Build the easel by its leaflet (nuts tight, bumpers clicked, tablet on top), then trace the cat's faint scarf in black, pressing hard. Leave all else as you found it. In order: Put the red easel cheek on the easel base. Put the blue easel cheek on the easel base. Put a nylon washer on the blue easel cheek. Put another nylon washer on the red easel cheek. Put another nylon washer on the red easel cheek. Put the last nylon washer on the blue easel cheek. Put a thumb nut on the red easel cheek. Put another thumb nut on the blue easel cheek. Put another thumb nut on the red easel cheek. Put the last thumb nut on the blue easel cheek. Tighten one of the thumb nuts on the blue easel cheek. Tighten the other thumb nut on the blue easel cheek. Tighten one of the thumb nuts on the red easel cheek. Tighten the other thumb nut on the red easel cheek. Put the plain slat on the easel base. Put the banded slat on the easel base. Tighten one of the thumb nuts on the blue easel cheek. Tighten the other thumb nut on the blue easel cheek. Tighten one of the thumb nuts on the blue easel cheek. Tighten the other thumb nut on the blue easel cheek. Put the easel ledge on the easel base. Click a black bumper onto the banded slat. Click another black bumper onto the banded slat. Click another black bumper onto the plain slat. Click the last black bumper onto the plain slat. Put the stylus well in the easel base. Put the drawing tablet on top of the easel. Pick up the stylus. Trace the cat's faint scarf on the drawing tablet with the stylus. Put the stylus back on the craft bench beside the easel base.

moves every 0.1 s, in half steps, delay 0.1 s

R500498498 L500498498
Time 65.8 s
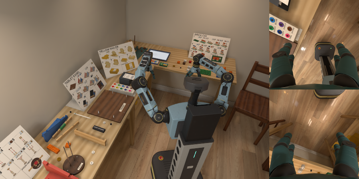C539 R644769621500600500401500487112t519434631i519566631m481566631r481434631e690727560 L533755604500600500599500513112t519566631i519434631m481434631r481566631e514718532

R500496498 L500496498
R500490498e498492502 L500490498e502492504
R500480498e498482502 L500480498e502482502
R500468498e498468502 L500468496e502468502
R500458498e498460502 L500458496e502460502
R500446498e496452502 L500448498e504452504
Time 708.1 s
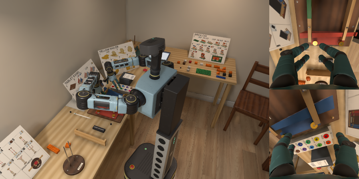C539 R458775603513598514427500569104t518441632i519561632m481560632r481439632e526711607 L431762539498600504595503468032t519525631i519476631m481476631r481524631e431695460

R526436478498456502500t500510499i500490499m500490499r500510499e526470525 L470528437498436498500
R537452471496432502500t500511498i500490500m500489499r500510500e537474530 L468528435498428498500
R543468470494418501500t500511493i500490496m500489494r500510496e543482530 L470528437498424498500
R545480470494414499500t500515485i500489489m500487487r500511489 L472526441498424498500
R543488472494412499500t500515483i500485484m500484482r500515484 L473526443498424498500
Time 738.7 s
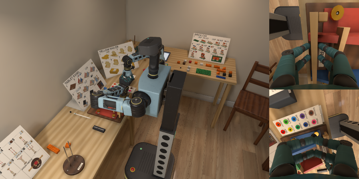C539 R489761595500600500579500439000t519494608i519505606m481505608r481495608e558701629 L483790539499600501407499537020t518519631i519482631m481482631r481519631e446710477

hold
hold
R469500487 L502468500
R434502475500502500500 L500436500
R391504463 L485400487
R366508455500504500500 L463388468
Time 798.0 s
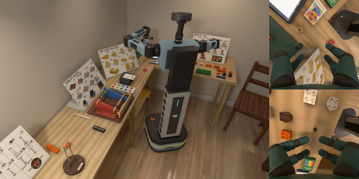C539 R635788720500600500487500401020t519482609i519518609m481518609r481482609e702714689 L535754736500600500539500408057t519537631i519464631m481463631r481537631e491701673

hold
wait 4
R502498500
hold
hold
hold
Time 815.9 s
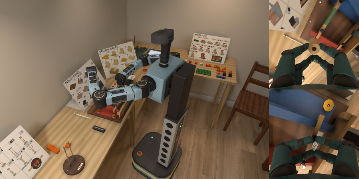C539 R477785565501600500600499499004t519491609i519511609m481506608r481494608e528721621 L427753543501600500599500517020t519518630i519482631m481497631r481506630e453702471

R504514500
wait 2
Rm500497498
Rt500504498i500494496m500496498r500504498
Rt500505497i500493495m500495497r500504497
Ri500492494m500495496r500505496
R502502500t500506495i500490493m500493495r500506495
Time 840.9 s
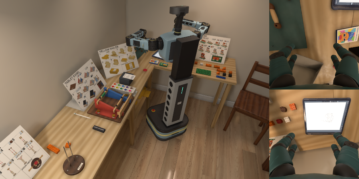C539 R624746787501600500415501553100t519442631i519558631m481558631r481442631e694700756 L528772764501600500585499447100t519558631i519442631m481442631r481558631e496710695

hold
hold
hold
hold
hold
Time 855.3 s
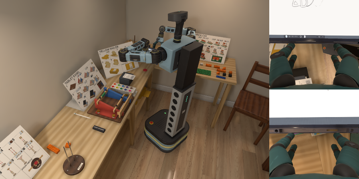C539 R573759750488597479415501553100t519441631i519558630m481558631r481442631e654707739 L536760689513597520585500448100t518558631i519442631m481442631r481558631e483709617

Ri500497501 B494505509
B493506510
Ri500497502 Lt506501500 B493507511
Rt505502501 B492507512
Rt505502501i500496502 B492507513
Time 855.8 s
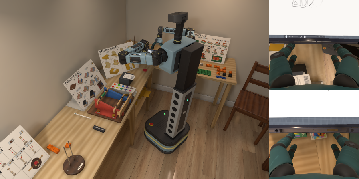C539 R568759744489597479413501549100t519442631i519558631m481558631r481442631e649707736 L534760682512597520587499451100t518558631i519442631m481442631r481558631e483709608

Ri500496501 B492507512
B492507512
B492507511
B493506510
B495505508
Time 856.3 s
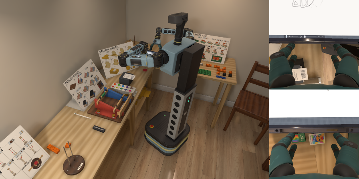C539 R564759737490597478411501546100t519442632i519558631m481558631r481442631e645707733 L532760673511597521589499454100t518558631i519442631m481442631r481558631e484709598

Rt505502500 B496504507
R490498479 B497503505
B498502503
Lt506500499
Rt505502500 B499501501
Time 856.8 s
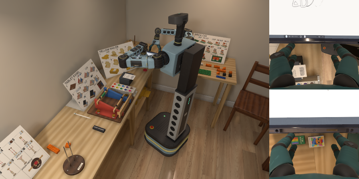C539 R562759734490597478410501544100t519442631i519558631m481558631r481442631e643707731 L530760670511597521590499456100t518558631i519442631m481442631r481558631e484709594

B499502501
B499503502
B500504503
Rt505502500i500496500 B499505503
B499507503
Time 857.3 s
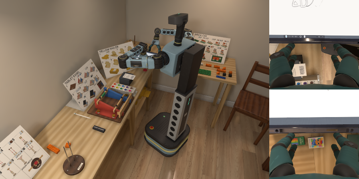C539 R560759733490597478410501544100t519442631i519558631m481558631r481442631e641707730 L529760668511597521590499457100t518558631i519442631m481442631r481558631e483709591

Lt506501499 B499508504
B499509505
Ri500496501 B498509505
B498510505
B499511506
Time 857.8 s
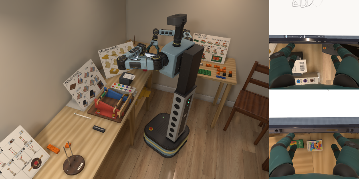C539 R555759728491597478409501542100t519442631i519558631m481558631r481442631e636707727 L526760663510597521591500458100t518558631i519442631m481442631r481558631e481709586

Lt507501500 B499511506
Rt505503500 B498511506
Ri500496502 B498511506
B498511506
B498511506
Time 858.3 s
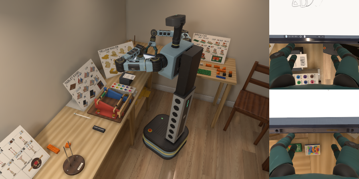C539 R550759723491597478409501540100t519442631i519559631m481558631r481442631e632707724 L522760658510597521592499460100t519558631i519442631m481442631r481558631e479709580

B498510506
Ri500495501 B499510505
Lt506501499 B499509505
B499508505
Ri500495501 B499507504
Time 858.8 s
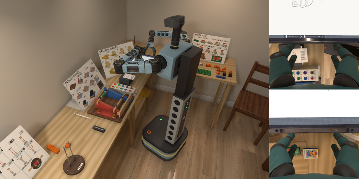C539 R544759717491597478408501538100t519442631i519559631m481558631r481442631e626707719 L518760651510597522592499462100t519558631i519442631m481442631r481558631e476709572

Rt505502501 B499507503
B499506503
Ri500495501 B499504502
B499502502
hold
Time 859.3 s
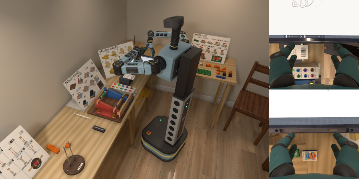C539 R542759714492597478407501538100t519442631i519558631m481558631r481442631e623707717 L516760648509597522593499462100t519558631i519442631m481442631r481558631e475709569

hold
Lt505501500 B500501500
B500503501
B500504502
B499505503
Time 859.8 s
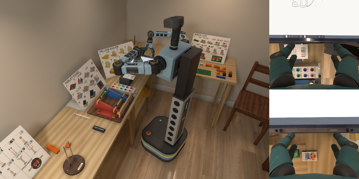C539 R542759714491597477407501538100t519442631i519558631m481558631r481442631e623707717 L516760648509597522593499463100t519558631i519442631m481442631r481558631e475709568

B499506503
B499507503
Lt506500499 B499508504
Rt505503500 B499509505
B498510505
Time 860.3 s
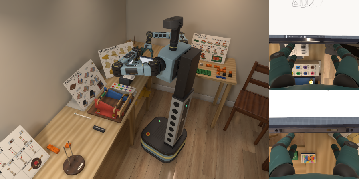C539 R538759710492597477407501536100t519442631i519558631m481558631r481442631e619707714 L513760643509597522593499464100t518558631i519442631m481442631r481558631e473709563

B498510506
B498510506
B499511506
B498511506
B498511506
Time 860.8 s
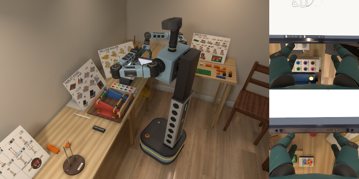C539 R533759704492597477406501534100t519442631i519558631m481558631r481442631e613707710 L509760637509597522594499466100t519558631i519442631m481442631r481558631e471709555

B498511506
B499511506
Lt506501500 B499510506
B498510505
B498509505
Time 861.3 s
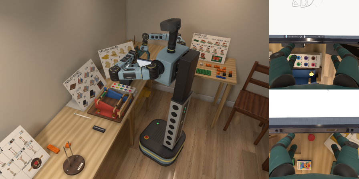C539 R528759698493597477405501532100t519442631i519558631m481558631r481442631e609707706 L505760631508597522595499468100t518558631i519442631m481442631r481558631e469709549

Rt505503501 B499509504
B499507504
L506494517 B499507503
Lt506501499 B499505503
B499504502
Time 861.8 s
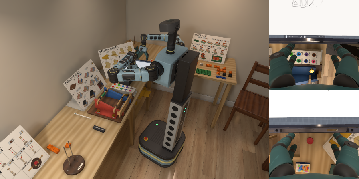C539 R524759693493597477405501531100t519442631i519558631m481558631r481442631e605707702 L503760626508597522595499469100t518558631i519442631m481442631r481558631e468709543

B499503502
hold
hold
B500501501
Ri500494501 B500502501
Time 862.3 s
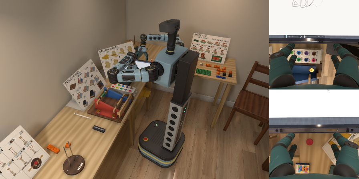C539 R524759692493597477405501531100t519442631i519558631m481558631r481442631e604707701 L502760625508597522595500470100t518558631i519442631m481442631r481558631e468709542

B500504502
B499505503
B499507504
B499507504
B499508504
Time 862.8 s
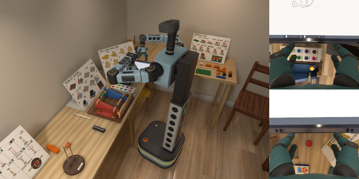C539 R521759689494597477405501530100t519442631i519558631m481558631r481442631e601707699 L501760621507597522596500471100t518558631i519442631m481442631r481558631e467709538

Rt505503500 B498509505
B498510505
B498511506
B499511506
B499511506
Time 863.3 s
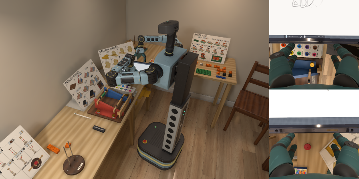C539 R517759683494597477404501528100t519442631i519558631m481558631r481442631e597707695 L498760615507597523596500473100t518558631i519442631m481442631r481558631e465709531

B498511506
B498511506
Ri500494502 B498510506
B499510505
B499509505
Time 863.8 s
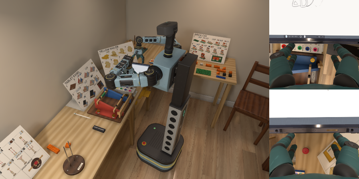C539 R512759677494597477403501526100t519442631i519558631m481558631r481442631e592707690 L494760608507597523597499475100t518558631i519442631m481442631r481558631e464709524

B499508504
B498507504
B499506503
Li500497500 B499505503
Ri500494501 B500503502
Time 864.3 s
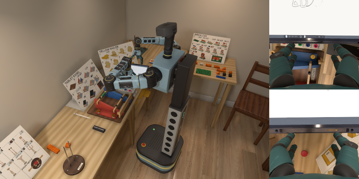C539 R509759673495597477403500525100t519442631i519558631m481558631r481442631e589707687 L492760604506597523597499476100t518558631i519442631m481442631r481558631e463709519

B500502501
hold
B499501500
B499502501
Li500497499 B499504502
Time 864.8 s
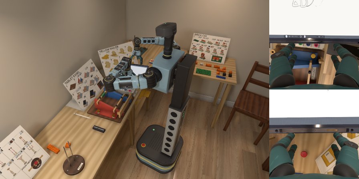C539 R509759672495597476403501524100t519442631i519558631m481558631r481442631e589707686 L492760603506597523597500476100t518558631i519442632m481442631r481558631e463709518

B500505503
B499506503
Rt505504501 Li500496498 B499507504
B499508504
B499509505
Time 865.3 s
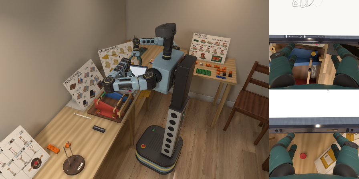C539 R506759668495597476403501523100t519442631i519558631m481558631r481442631e586707684 L490760599506597523597499477100t518558631i519442631m481442631r481558631e462709514

B498510505
B498511506
B498511506
B498511506
Li500497500 B498511506
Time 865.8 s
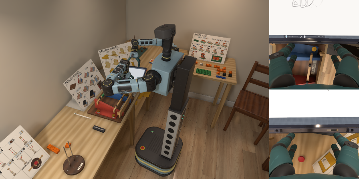C539 R502759661496597476402501521100t519442631i519558631m481558631r481442631e581707679 L487760592506597523598499479100t518558631i519442631m481442631r481558631e461709506

B499511506
B499510506
B498510506
B498510505
B499509505
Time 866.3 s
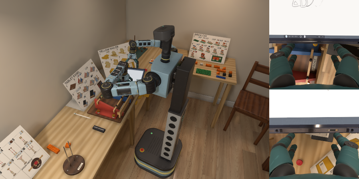C539 R498759655496597476402501519100t519442631i519558631m481558631r481442631e577707674 L485760585505597523598500481100t518558631i519442631m481442631r481558631e460709499

B499508504
Lt507500499 B499507504
Rt505503500 B499506503
Ri500493501 B499505503
Li500497499
